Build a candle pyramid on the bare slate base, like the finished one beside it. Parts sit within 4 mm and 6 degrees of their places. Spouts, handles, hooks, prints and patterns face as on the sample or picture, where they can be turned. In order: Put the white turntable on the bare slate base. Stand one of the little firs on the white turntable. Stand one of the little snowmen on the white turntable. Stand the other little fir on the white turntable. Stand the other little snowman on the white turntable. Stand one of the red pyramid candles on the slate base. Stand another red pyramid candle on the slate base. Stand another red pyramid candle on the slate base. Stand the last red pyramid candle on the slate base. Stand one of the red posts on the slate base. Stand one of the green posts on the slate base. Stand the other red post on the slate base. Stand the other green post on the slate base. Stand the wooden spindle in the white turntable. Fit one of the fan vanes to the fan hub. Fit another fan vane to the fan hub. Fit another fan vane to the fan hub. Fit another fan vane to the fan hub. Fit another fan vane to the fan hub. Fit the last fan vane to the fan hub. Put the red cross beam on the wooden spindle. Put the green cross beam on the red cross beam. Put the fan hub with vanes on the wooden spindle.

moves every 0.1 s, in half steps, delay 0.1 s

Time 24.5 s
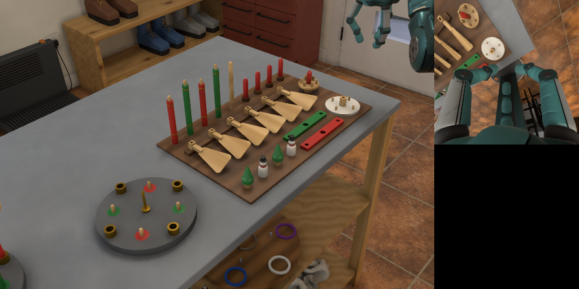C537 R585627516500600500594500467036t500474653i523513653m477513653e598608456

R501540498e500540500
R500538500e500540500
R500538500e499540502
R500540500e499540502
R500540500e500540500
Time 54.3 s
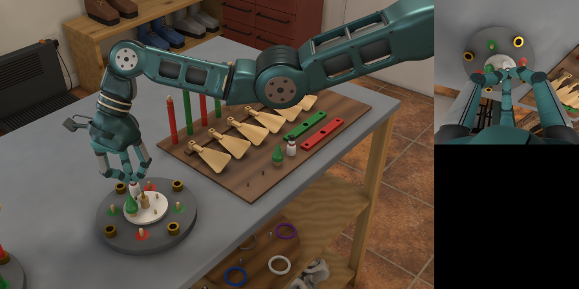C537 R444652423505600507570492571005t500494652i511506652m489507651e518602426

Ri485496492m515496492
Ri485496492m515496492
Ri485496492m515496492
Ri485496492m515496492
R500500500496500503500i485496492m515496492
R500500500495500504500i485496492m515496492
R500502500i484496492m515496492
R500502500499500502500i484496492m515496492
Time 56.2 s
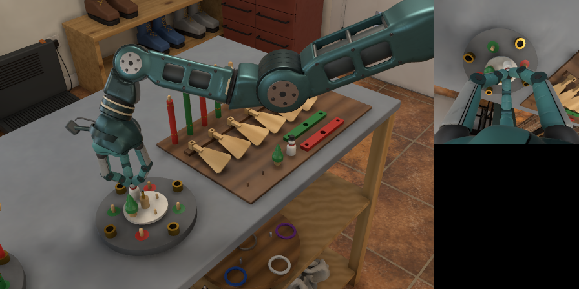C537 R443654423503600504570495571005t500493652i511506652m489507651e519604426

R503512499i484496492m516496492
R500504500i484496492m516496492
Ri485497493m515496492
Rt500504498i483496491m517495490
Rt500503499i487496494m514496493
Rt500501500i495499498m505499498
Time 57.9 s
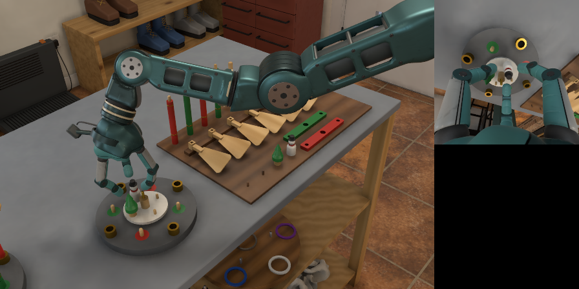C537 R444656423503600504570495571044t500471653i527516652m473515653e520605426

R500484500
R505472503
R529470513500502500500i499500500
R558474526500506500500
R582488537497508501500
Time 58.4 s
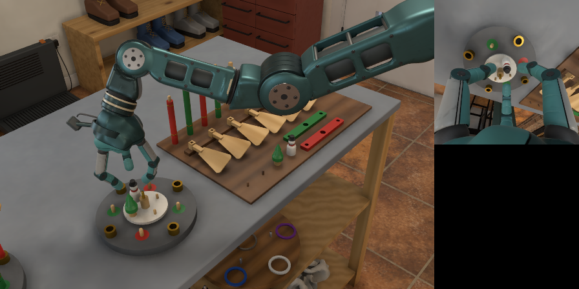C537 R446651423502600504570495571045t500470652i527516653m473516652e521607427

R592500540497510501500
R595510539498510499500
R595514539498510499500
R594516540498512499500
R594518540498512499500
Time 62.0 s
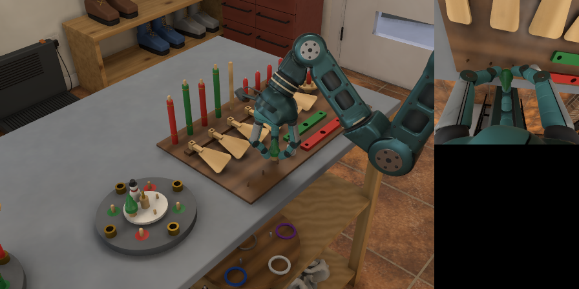C537 R518663451500600500591500543020t500481652i516509652m484509652e577648431

R415488451500462500500
R413488454500462500500
R413490459499462502500
R414490461499462502500
R417492465499462502500
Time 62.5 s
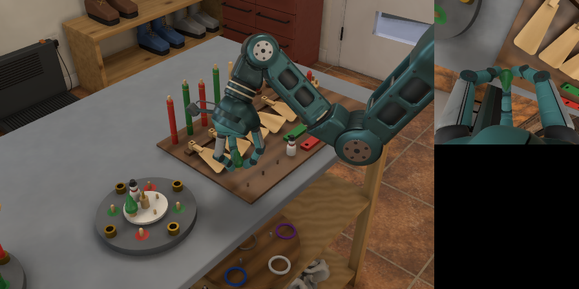C537 R496659438501600500571500571020t500481652i515509652m484509652e558641433

R417492468499462502500
R421494470499462502500
R422494472499464502500
R425496474499464502500
R429496476499462502500
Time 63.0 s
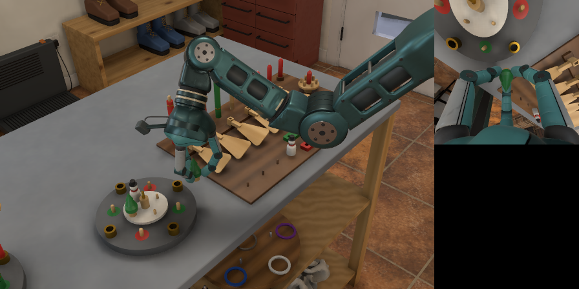C537 R476658431501600500544500590020t500481652i515509652m484509652e539628432

R433500476500464500500i485490491m514491492
R439502479502466501500i485490491m514491492
R456508486501474503500i485490491m514491492
R473510490499484502500i485490491m514491492
R488510496i485490491m514491492
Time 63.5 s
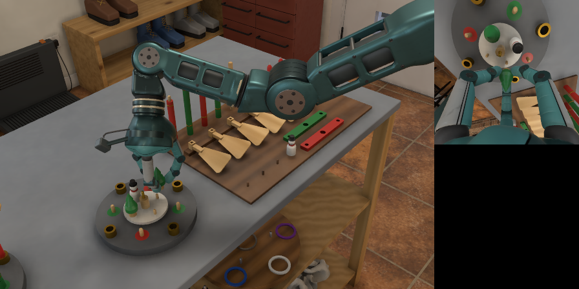C537 R457658424500600500511500599020t500481652i515509652m484509652e523610431

R496506498500498500500i485489491m514491492
Ri485489491m514491492
R500502500i485489491m514491492
Ri485489491m514491492
Ri485489491m514491492
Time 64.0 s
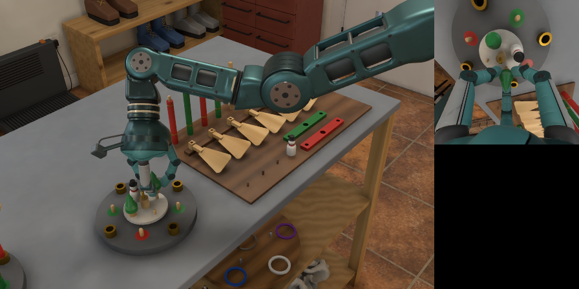C537 R455659424500600500508500600020t500481652i515509652m484509652e522608431

Ri485489491m514491492
Ri485489491m514491492
Ri485489491m513491492
Ri486489491m513490492
Ri486489492m513490493
Ri486489491m513490493
Ri486489491m513490493
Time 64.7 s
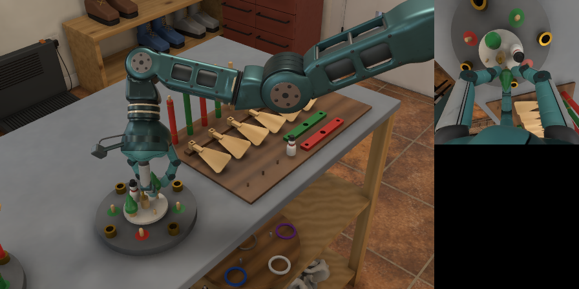C537 R455660424500600500508500600020t500481652i515509652m484509652e522608431

R502500501496500503500i486489491m513490492
R502502501494500503500i486489492m513490493
R502504501i486489492m513490493
R501504503499500502500i486489492m513490493
R502504501i486488491m513490492
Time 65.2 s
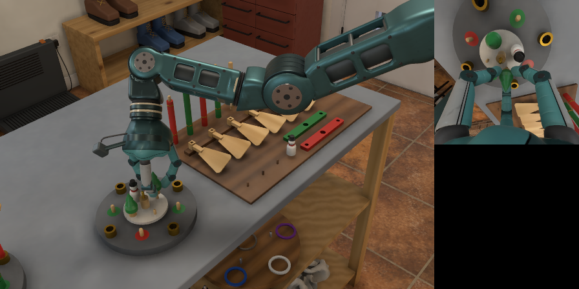C537 R456660424499600497508503600020t500481652i515509652m484509652e523609432

R500504500i486488491m513490492
R500508500i486488491m513490492
R500510500i486488491m513490493
Ri486488491m513490493
R500502500t500514493i486488491m513490493
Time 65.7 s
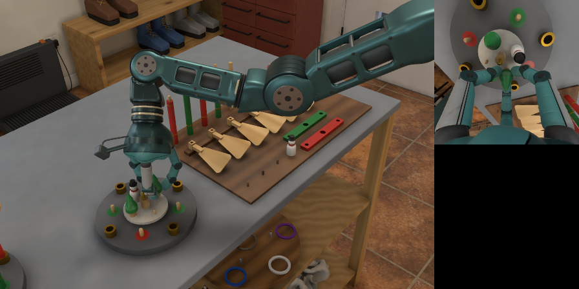C537 R456662424498600497508503600020t500481652i515509652m484509652e523610432

Ri486488491m513490492
Ri486488491m513490492
R500500500t500513494i486488491m513490493
R500508500i486488491m513490493
R502514501i486488491m513490493
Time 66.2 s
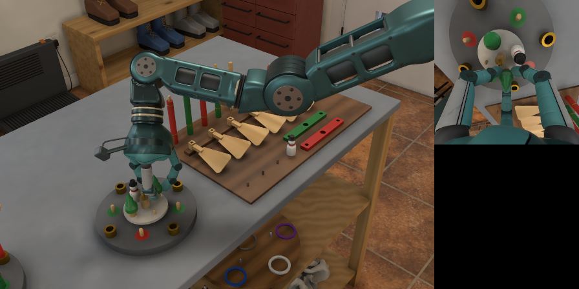C537 R456662424498600497508503600020t500481652i515509652m484509652e523610432

R502512501i486488491m513490493
Ri486488491m513490493
Ri486488492m513490493
Ri486488492m513490493
Ri486488491m513490493
Ri486487491m513490493
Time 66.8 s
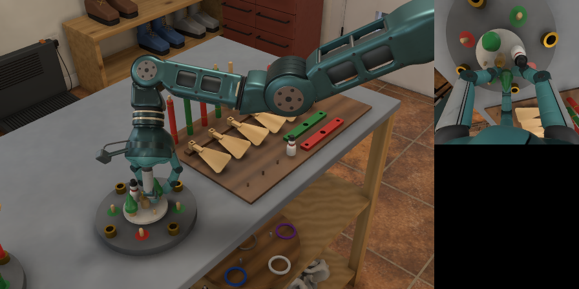C537 R456664424498600497508503600020t500481652i515509652m484509652e523610432

Rt500507497i493493496m507495497
Rt500501500i500500501m501500500
Rt500499500i501500500m499500500
Rt500498500i501501500m499501500
Rt500498499i501501499m498501499
Rt500498500i502501500m498501500
Rt500497500i503502500m497502500
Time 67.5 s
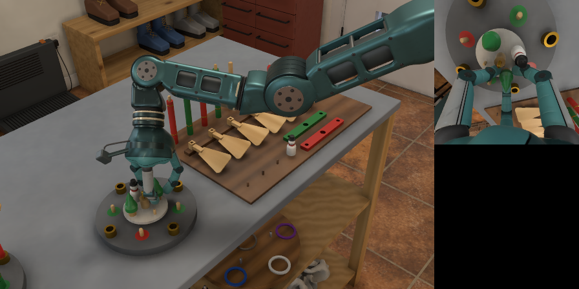C537 R456664424498600497508503600025t500478652i517510653m482510652e523610432

Ri504502500
hold
Rm499501500
R500490500
R500474500t500499500
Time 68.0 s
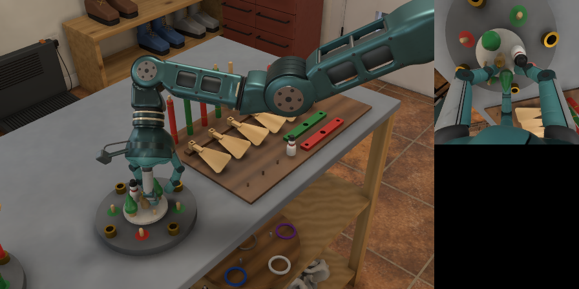C537 R456664424498600497508503600032t500476652i521512653m479512652e523610432

R504456502500504500500
R511442506500508500500
R522444514499516497500
R538460522499528497500
R551476527501536498500
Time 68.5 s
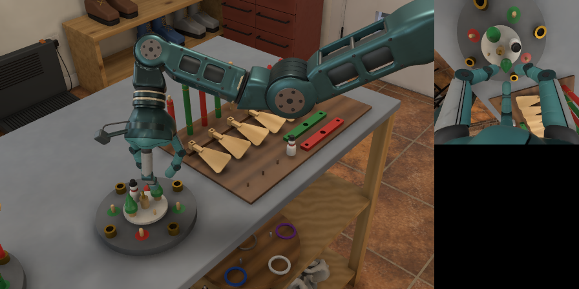C537 R457654425498600497512503599033t500475652i522513653m479512652e525612432

R557488530501538498500
R556494532499538497500
R554498531499538497500
R554500531501538498500
R557502530501538498500
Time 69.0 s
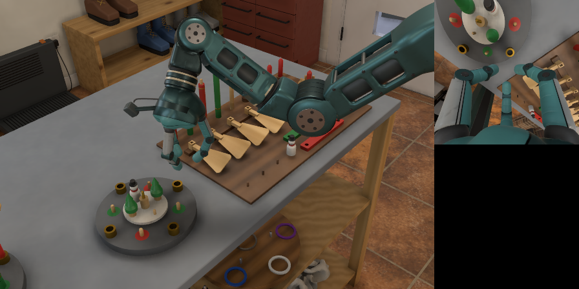C537 R473649433499600498547503588033t500475652i522513653m479512652e537626435

R558502531501538498500
R559504533501538498500
R559506533501538498500
R559508533499538497500
R559508533501536498500
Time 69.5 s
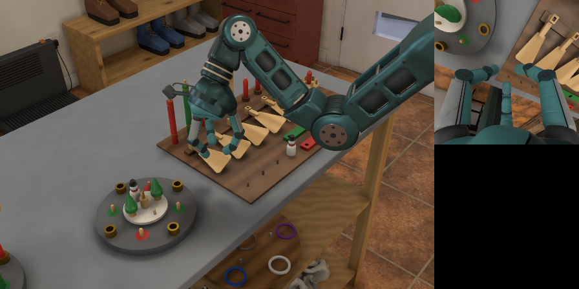C537 R488650442499600499575502566033t500475652i522513653m479512652e550635436

R562508533501536498500
R564508534501538498500
R563508535501538498500
R563510535501538498500
R563512535501538498500
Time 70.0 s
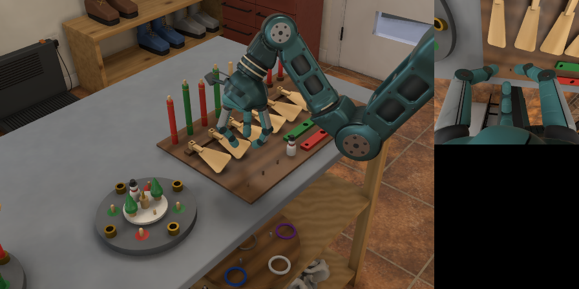C537 R505652451499600499594501535033t500475652i522513653m479512652e563642436

R565512536501538498500
R565512536501536498500
R565514536501536498500
R562516533501536498500
R551516527501530498500
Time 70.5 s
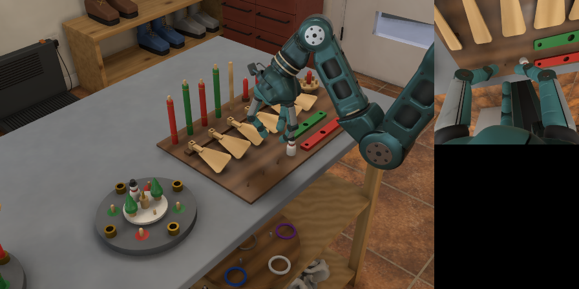C537 R521655459499600499600501504033t500475652i522513653m479512652e576647434

R536516521501520498500
R520514513501512498500
hold
hold
hold
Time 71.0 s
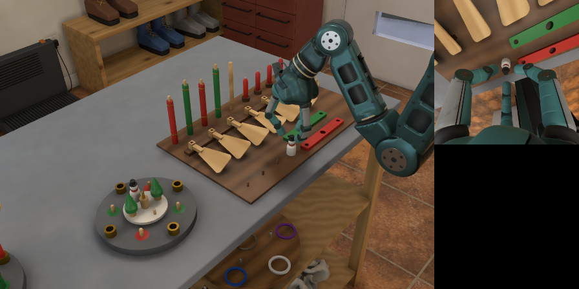C537 R532659465500600499599500483033t500475652i522513653m479512652e582649431

hold
hold
R498508499t500504500i496497500m504498500
R496516498
R498516499t500504500i495497500m504498500
R500510500t500504500i495497500m504498500
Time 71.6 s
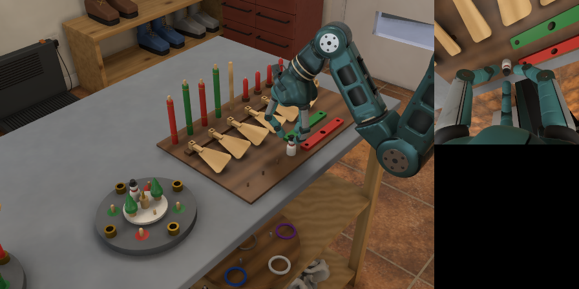C537 R531661465500600500599500484028t500478652i519511653m481511652e583649430

R500506500t500504500i495497500m504498500
R500502500t500504500i495497500m504498500
Rt500504500i495497500m504498500
Rt500504500i495497500m504498500
Rt500504500i495497499m504498500
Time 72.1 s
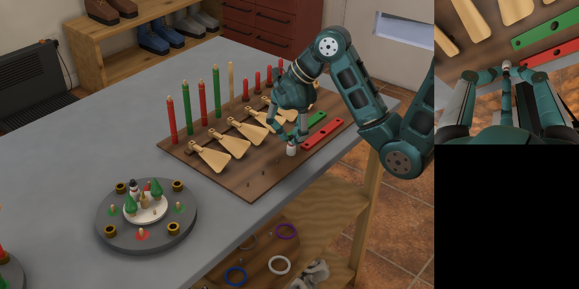C537 R531662465500600500599500484016t500483652i513508653m486508652e584649429

Rt500504500i499500499m500500499
Rt500502499i495497497m505497498
R500498500t500504497i492495495m508495495
R500484500
R496470500500498500500t500505498i493496497m507496497
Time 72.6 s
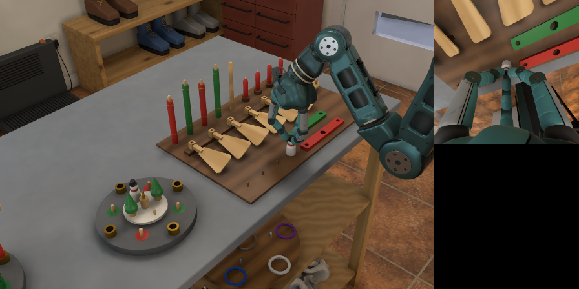C537 R531662465500600500599500484008t500487652i509505652m489507652e584649430

R470466498500492500500t500506498m507496497
R440470493500482500500t500507497i493496497m508495496
R416478479500472500500i492495496m509494495
R404484463500466500500t500508496i491495495m510493494
R404488450500464500500t500509495i490494494m511493493
